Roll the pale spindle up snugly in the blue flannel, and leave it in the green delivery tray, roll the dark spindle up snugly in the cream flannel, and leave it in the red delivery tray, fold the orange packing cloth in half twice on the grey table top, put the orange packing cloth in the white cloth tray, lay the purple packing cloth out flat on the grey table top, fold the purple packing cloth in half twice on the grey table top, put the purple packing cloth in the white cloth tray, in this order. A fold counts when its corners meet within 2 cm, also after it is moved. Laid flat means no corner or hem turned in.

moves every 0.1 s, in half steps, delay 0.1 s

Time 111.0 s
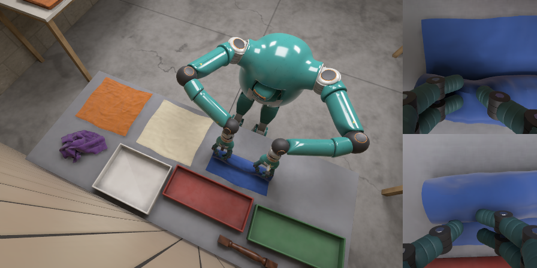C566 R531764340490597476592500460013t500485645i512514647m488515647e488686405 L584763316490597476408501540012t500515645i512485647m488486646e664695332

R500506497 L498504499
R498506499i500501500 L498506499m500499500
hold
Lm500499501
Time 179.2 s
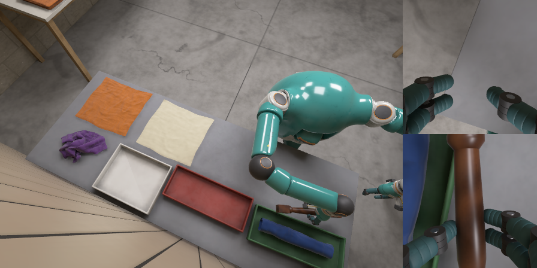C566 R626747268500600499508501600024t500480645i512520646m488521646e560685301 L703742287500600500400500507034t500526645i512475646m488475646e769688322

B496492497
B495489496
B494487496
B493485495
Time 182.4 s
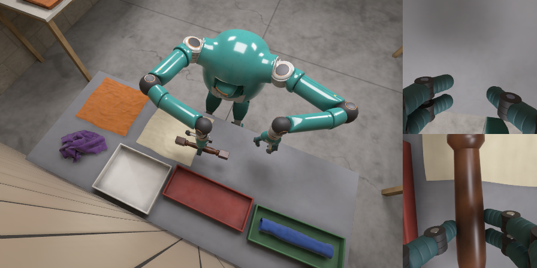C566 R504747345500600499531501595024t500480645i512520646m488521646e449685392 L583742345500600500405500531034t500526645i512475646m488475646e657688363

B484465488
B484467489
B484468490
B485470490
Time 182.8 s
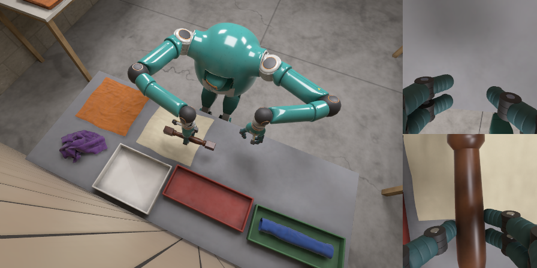C566 R488748358500600499534501594024t500480645i512520646m488521646e435685407 L567742356500600500406500534034t500526645i512475646m488475646e641688371

B486472491
B487474491
B488475492
B489477492
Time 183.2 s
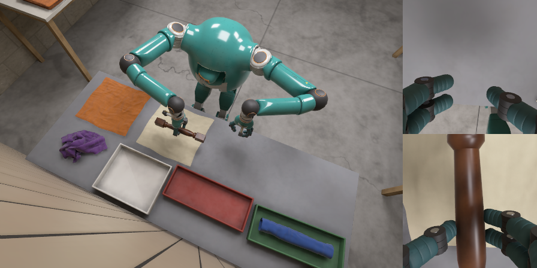C566 R476747370500600499537501593024t500480645i512520646m488521646e424685420 L554742365500600500407500537034t500526645i512475646m488475646e629688378

B490479493
B491481494
B492483495
B494486495
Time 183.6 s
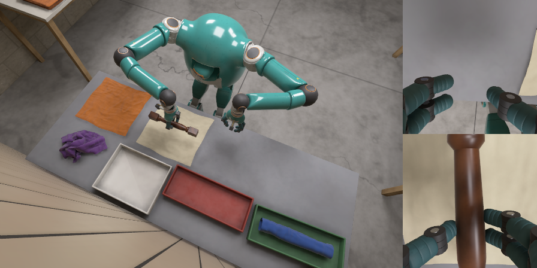C566 R467747378500600499539501592024t500480645i512520646m488521646e415685430 L545742372500600500408500539034t500526645i512475646m488475646e620688383

B495488496
B495490497
B496493498
B498495498
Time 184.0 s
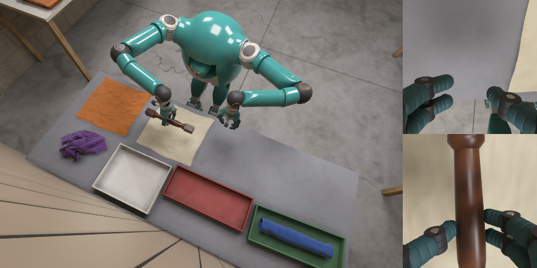C566 R462748382500600499540501592024t500480645i512520646m488521646e411685436 L541742375500600500408500540034t500526645i512475646m488475646e614688387

hold
hold
hold
hold
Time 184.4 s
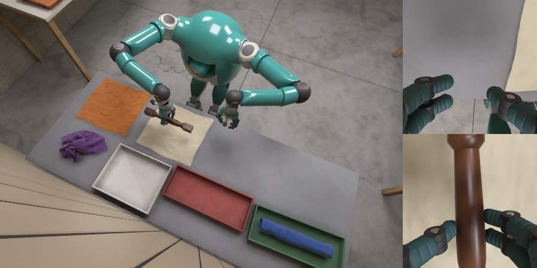C566 R461748383500600499540501592024t500480645i512520646m488521646e409685437 L539742376500600500408500540034t500526645i512475646m488475646e613688387

hold
hold
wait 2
R504504501
R509510505
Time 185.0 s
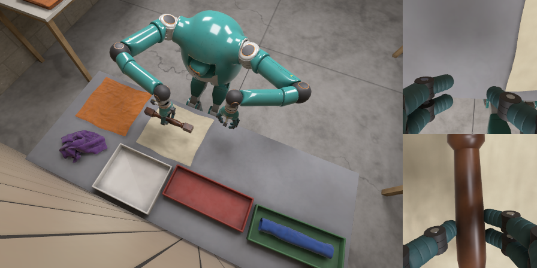C566 R461747383500600499540501592024t500480645i512520646m488521646e409685437 L539742376500600500408500540034t500526645i512475646m488475646e613688387

R515518507
R518522507
R521528509i500489497
R521534509
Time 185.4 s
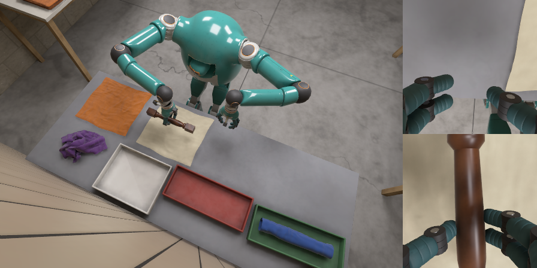C566 R464751384500600499540501592024t500480645i512520646m488521646e410687436 L540742376500600500408500540034t500526645i512475646m488475646e613688387

R522538508501502498500
R519536508
R518538507
R513540506
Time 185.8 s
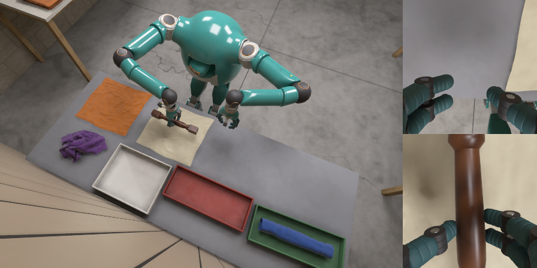C566 R468759386500600500541500591024t500480645i512520646m488521646e412691434 L540742376500600500408500540034t500526645i512475646m488475646e613688387

R512536504
R510530503e508510493
R506522502
R503516503t500513495
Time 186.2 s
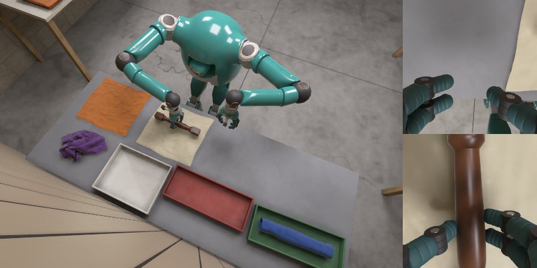C566 R471767387501600500541500591024t500480645i512520646m488521646e413695433 L539742376500600500408500540034t500526645i512475646m488475646e613688387

R502508501
hold
hold
hold
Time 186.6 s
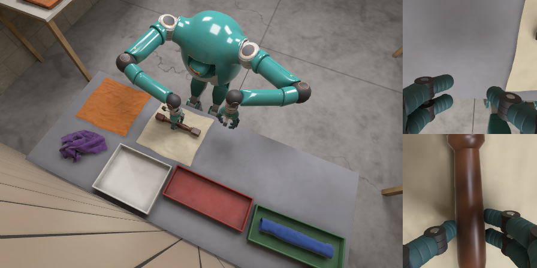C566 R471769387501600500541500591024t500480645i512520646m488521646e414696432 L540742376500600500408500540034t500526645i512475646m488475646e613688387

R500500500
hold
R500502500
R500502500
R500504500
R500504500
R500504500500500503500
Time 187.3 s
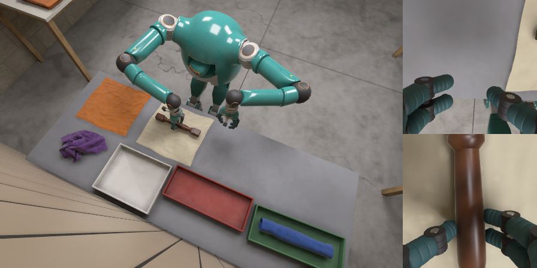C566 R471770387501600500541500591024t500480645i512520646m488521646e414697432 L540742376500600500408500540034t500526645i512475646m488475646e613688387

R500504500
R503504500
R500506500
R500506500
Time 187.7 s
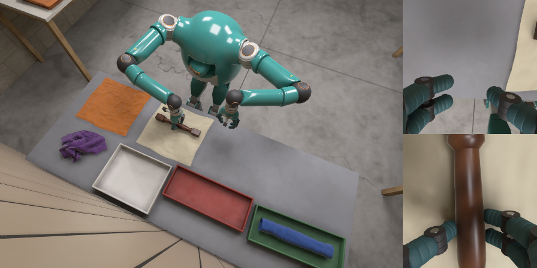C566 R471771387499600500541500591024t500480645i512520646m488521646e415697432 L540742376500600500408500540034t500526645i512475646m488475646e613688387

R500504500
R500504500
R500504500
R500500500
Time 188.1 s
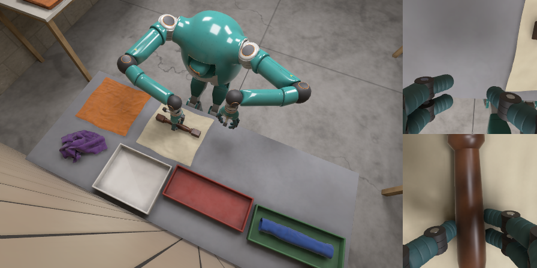C566 R471772387499600500541500591024t500480645i512520646m488521646e415698432 L540742376500600500408500540034t500526645i512475646m488475646e613688387

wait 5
Ri500490497m500489497
Rt500506498i500495499m500495499
Rt500499500i500501500m500501500
Rt500498500i500501500m500501500
Rt500497500i500503500m500503500
Rt500497500i500504500m500504500
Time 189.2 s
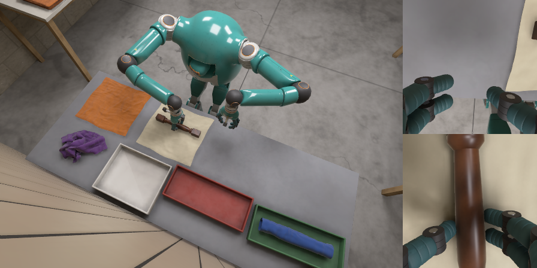C566 R471772387499600500541500591027t500478645i512522647m488523647e415698432 L540742376500600500408500540034t500526645i512475646m488475646e613688387

Rt500491500i500508500m500508500
Ri500507500m500506500
hold
hold
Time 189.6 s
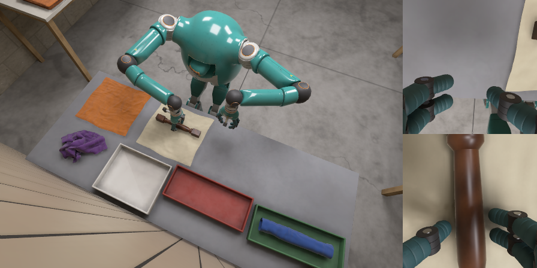C566 R471772387499600500541500591041t500470645i512528647m488529647e415698432 L540742376500600500408500540034t500526645i512475646m488475646e613688387

Ri500501500m500501500
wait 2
R500488500 L495504503
R499476502 L488508511
R499460502 L481514518
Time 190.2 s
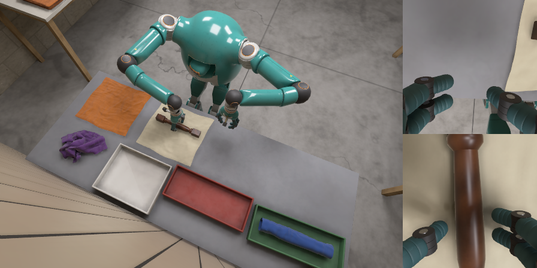C566 R471770387499600500541500591045t500468645i512530647m488531647e415698432 L539743377500600500408500540034t500526645i512475646m488475646e613688387

R499450502 L475518521500502500500
R497452500501502498500 L474522523
R495464503501506498500i500499500m500499500 L473522524
R492476507500518500500i500500499 L474520523
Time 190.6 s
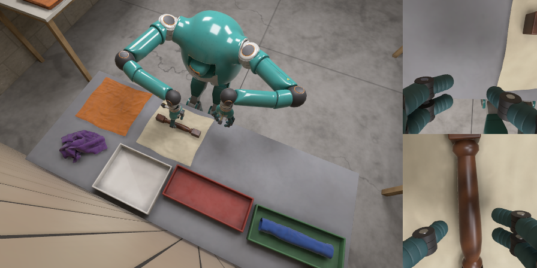C566 R471761388500600500542500591045t500468645i512530647m488531647e414693433 L534747381500600500409500541034t500526645i512475646m488475646e609691384

R491484511500526500500i500499500 L477516522
R491490518500530500500t500501500 L481516521
R487492523500532500500t500499500i500501500e482486516 L482516519
R486494527500532500500t500503500i500498500m500497500 L484514520
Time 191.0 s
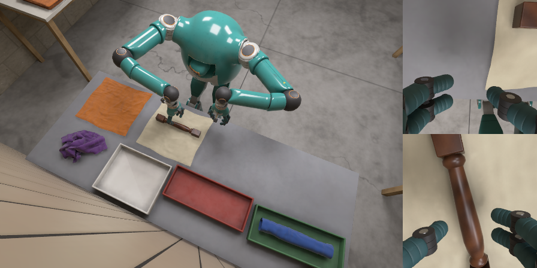C566 R469758391500600500558500581044t500469645i512530647m488530647e411691435 L529750386500600500409500541034t500526645i512475646m488475646e604694381

R485494531500532500500t500501500i500499500m500499500 L485512519
R485496534500532500500t500503500i500497500m500498500 L486514517
R482496535500532500500t500500501i500499500m500500499 L485512516
R482498535500530500500m500500499 L486512514
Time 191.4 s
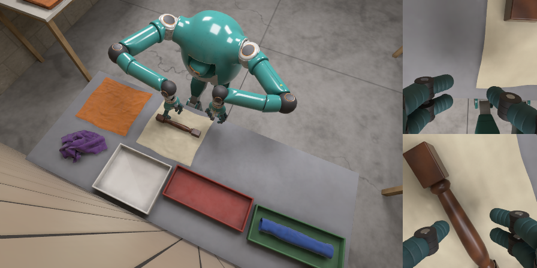C566 R466757397500600500574500567041t500470645i512529646m488529647e406688439 L526753389500600500409500541034t500526645i512475646m488475646e600696379

R484498536500530500500t500500501m500499500 L487512516
R484498536501530498500t500501500m500500501 L489512514
R484498536501532498500m500501500 L489512514
R486500533502532501500m500499500e484488520 L488512511
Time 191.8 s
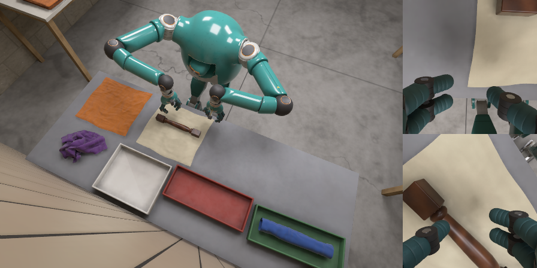C566 R462756405501600500589500546040t500470646i512528646m488528647e401687445 L523756393500600500409500541034t500526645i512475646m488475646e596699377

R489502530502532501500t500502499m500499500 L490512510
R489502527500530500500t500501500i500499500 L490512510
R487506528500530500500t500501500 L491514511
R487508528500532500500 L491514511
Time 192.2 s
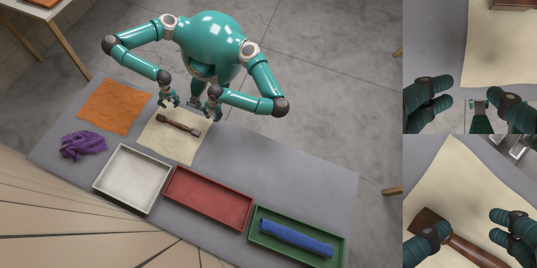C566 R460756412500600500597500524039t500472645i512528646m488528646e397686449 L520759395500600500409500541034t500526645i512475646m488475646e593701376

R487510528500532500500t500501500 L491512508
R489512527500530500500i500499500m500499500 L491512508
R489514527500530500500 L492512509
R489516527500532500500t500504499i500497500m500497500 L494512508
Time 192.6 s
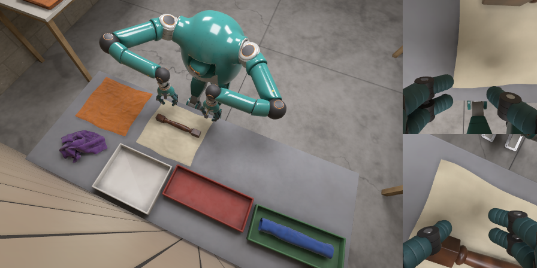C566 R457759418500600500600500500037t500473646i512527646m488527646e394686453 L518762397500600500409500541034t500526645i512475646m488475646e590703375

R490518528501532498500t500501500i500499500m500499500 L492512507
R490520528501532498500m500499500e488500518 L492512507
R489520527500530500500t500500501e490502515 L495512506e488502498
R491518524500528500500t500499500 L496510505
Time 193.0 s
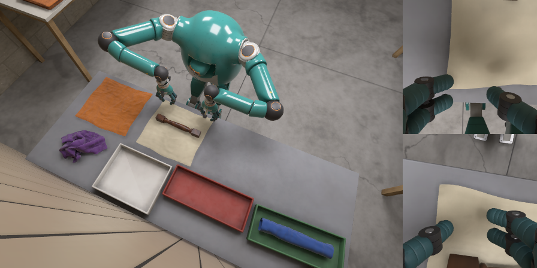C566 R455763424501600500597499476034t500474645i512525646m488525646e391687457 L517764398500600500409500541034t500526645i512475646m488475646e588706375

R494518521500524500500 L495508503
R495516516500518500500
R496510512500512500500 L499504502
hold
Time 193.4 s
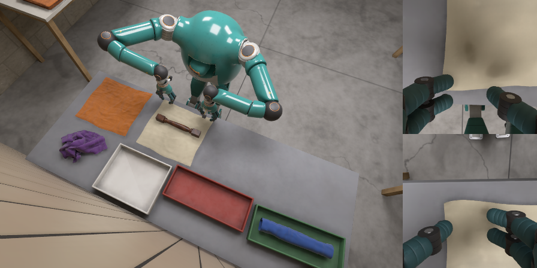C566 R453766428500600500592500461035t500473645i512525646m488525646e389689460 L516766399500600500409500541034t500526645i512475646m488475646e586706374

R499502502500502500500
Rt500501500
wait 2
R501502498 L500504500
R501506498 L500506500
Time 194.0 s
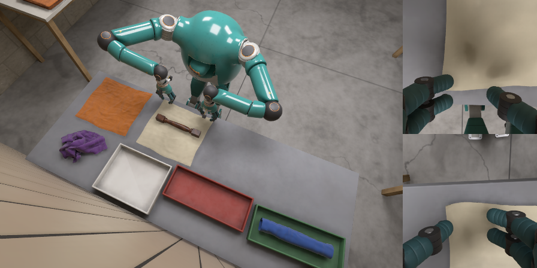C566 R453766429500600500591500460034t500474645i512525646m488525646e389689461 L516766399500600500409500541034t500526645i512475646m488475646e586706374

R501510498 L500510500
R501512498 L500512500
R501516498 L500514500
R503518497 L502516501
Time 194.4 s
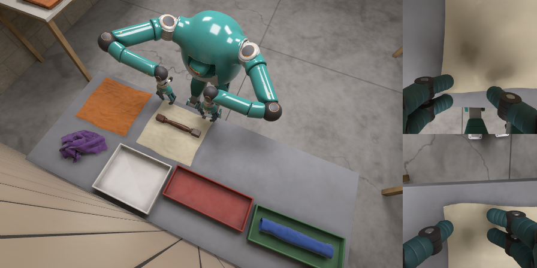C566 R453768428500600500591500460034t500474645i512525646m488525646e389691460 L516768399500600500409500541034t500526645i512475646m488475646e586707374

R503516497 L502516501
R501514498502502501500 L502514501
R501512498 L500510500
R501508498 L500506500
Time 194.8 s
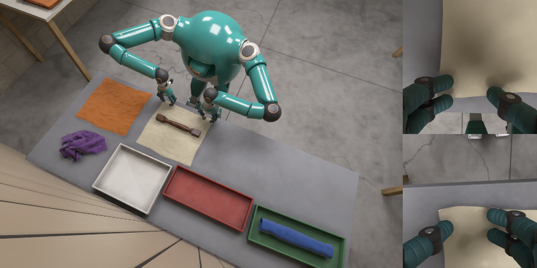C566 R454771428500600500591500459034t500474645i512525646m488525646e389693458 L516771399500600500409500541034t500526645i512475646m488475646e587709375

L500504500
hold
hold
hold
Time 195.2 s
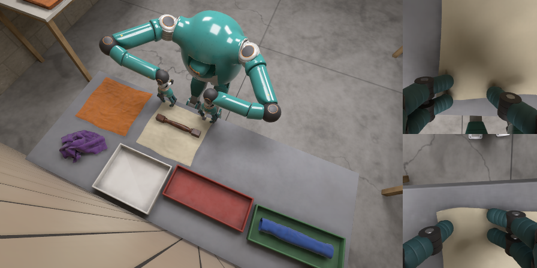C566 R454773428500600501591500459034t500474645i512525646m488525646e390694458 L516772399500600500409500541034t500526645i512475646m488475646e587710375

hold
R498502499 L500502500
R500506500 L500504500
R500506500 L500506500
R500506500 L500506500
L500504500
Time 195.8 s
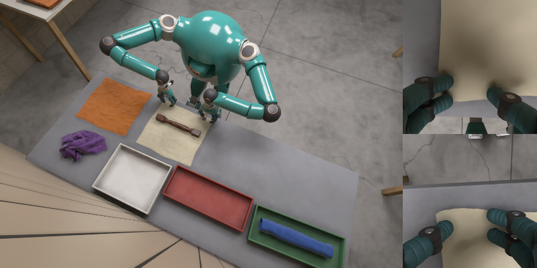C566 R454774427500600501591500459034t500474645i512525646m488525646e390694458 L516773399500600500409500541034t500526645i512475646m488475646e587711375

R500504500 L500506500
R500506500
L500504500i500499501m500500501
hold
Ri500500501 Lt500500501
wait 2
Rm500500501
hold
Ri500501501
Rt500500501
Rt500502500i500499500m500498500 Lt500499500i500500501m500501501
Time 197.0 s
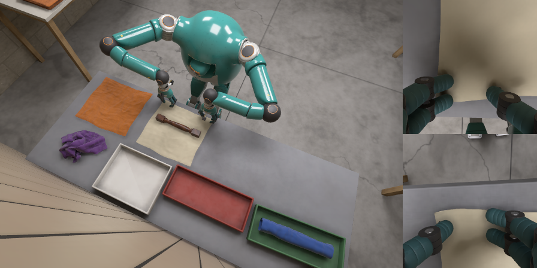C566 R454774427500600500591500459033t500474646i512524647m488524647e390695458 L516773399500600500409500541034t500526646i512475647m488475647e586711375

R500504500t500506499i500496499m500495499 L499506502i500501501
Rt500510497i500492498m500492498 L497504500t500497499i500502500m500502500
R501504498t500510497i500492498m500492498 L496504502t500492498i500505499m500506499
R501504498t500509497i500492498m500492498 Lt500488496i500508497m500509497
R503504500t500504499i500495499m500495499 L497504503t500488496i500509497m500509497
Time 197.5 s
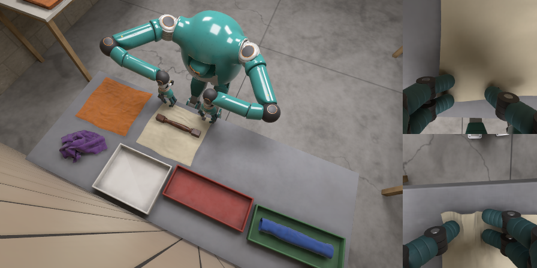C566 R454774427500600500591500459019t500482643i512519645m488519645e390695457 L516773399500600499409500541028t500523645i512477647m488477647e586711374

Ri500497500 Lt500491497i500508498m500508498
R502502501t500499502i500499501m500499501 L497502500t500507503i500497502m500497502
R503504500m500500501 L497502500t500506503i500496502m500496502
Rt500498501 L496504502t500507503i500496502
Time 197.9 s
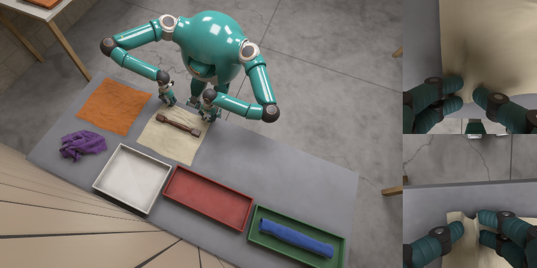C566 R455775427500600500591500459011t500486643i512515644m488514645e390695457 L515774400500600500409500541010t500513642i512485645m488485645e585711374

R503506500t500499501i500500501m500500501 Lt500501501i500498501m500498501
R504506498t500499501 L499506502t500498500i500502500m500502500
R504504498t500502500i500499500m500499500 L499506502t500493498i500506499m500506499
Rt500503499i500499500m500498500 L497504500t500487495i500510497m500510497
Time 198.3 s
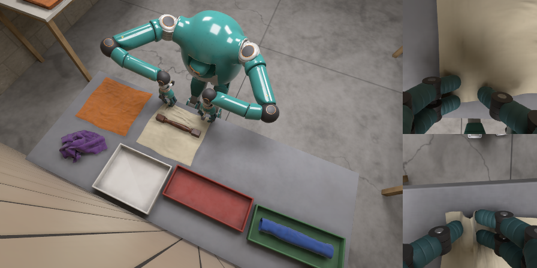C566 R455775427499600500591501459011t500485644i512513645m488513645e391695456 L515773400500600499409500541016t500516644i512483645m488483645e585711374

R503504500t500506498i500496499m500496499 L497504500t500486494i500512496m500512496
R504504498t500505498 Lt500490496i500508497
Rt500508497i500494498m500494498 L497502503t500496499i500504499m500505499
R503502500t500506498i500495499 L496502502t500500502i500501501m500501501
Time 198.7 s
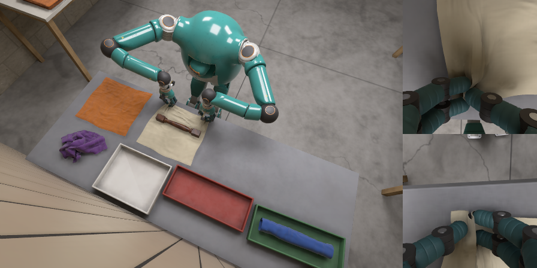C566 R456775427500600501591501459004t500489642i512511644m488511645e391696455 L514774400500600500409500541000t500504640i512493643m488493643e584712374

R503504500t500506498i500494498m500494498 L497504500
Ri500495499m500496499 L499504502t500501502m500500501
R503504500t500506498i500495499m500495499 L499506502
R503504500 L497506500t500501501i500501501m500500501
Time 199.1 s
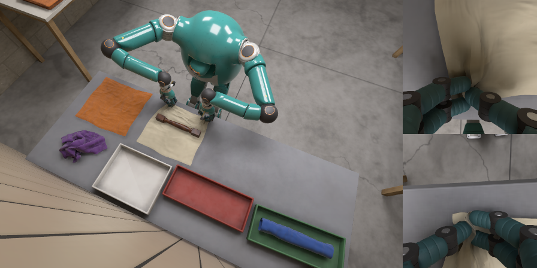C566 R456775426500600501591500459000t500493641i512508643m488506643e391696455 L514774401500600500409500541000t500504641i512493644m488494643e583712374

R504504498t500510496i500492498m500493498 L497504500m500501500
L496504502t500500501i500502500
R504504498t500512494i500490496m500491496 Lt500494497i500506498m500506498
Rt500514494i500490496m500491496 L497506500t500488494i500510496m500511496
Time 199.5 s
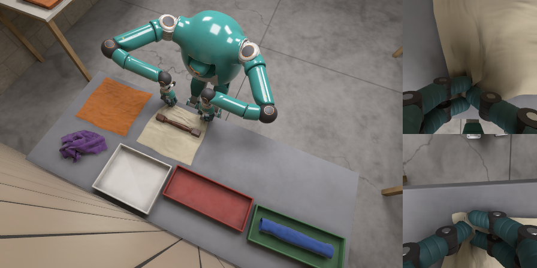C566 R457775426500600501591501459000t500493642i512506644m488505644e392696454 L513774401500600500409500541000t500505642i512493644m488493644e583712374

R504504498 L497504500t500488494i500510496m500511496
R504504498 Lt500489494i500510496
Rt500514493i500489495m500490495 L499504502t500490495m500510496
hold
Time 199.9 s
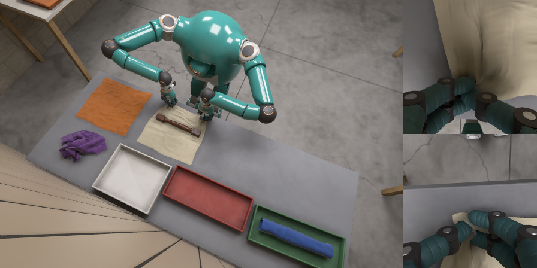C566 R457775426500600501591501459000t500494642i512507644m488505644e392696454 L513774401500600500409500541000t500500640i512497643m488496644e582712374

Lm500510496
Lt500490494i500509496m500511495
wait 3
Li500509496
hold
hold
R501498498 L500500500
R501492498 L498494499
R501486498i500488495 L498486499i500509496
R498478499m500489495 L500480497
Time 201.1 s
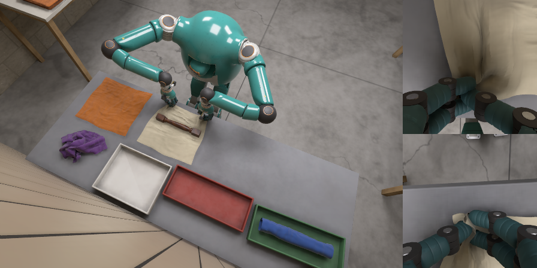C566 R458774426500600501591501459000t500494642i512507644m488505644e392696454 L512773401500600500409500541000t500500641i512498644m488498644e582712374

R498474496 L498474496t500489495
R497472495 L498472493501500498500m500509496
R495474493503500500500 L498474490505500497500t500489494
R495474491507498498500 L496476489508500496500i500510495m500511495
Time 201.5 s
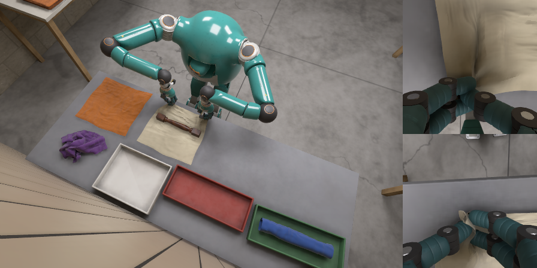C566 R457770425500600501591500459000t500494643i512507645m488505644e392692455 L512769401500600500409500541000t500499641i512498644m488498643e582709373

R496474486509498495500 L493476487510500498500t500489493
R494476485511500493500 L493476484511500496500
R491478482511500493500 L492478481512500494500
R489480478511500496500 L491480480511502493500
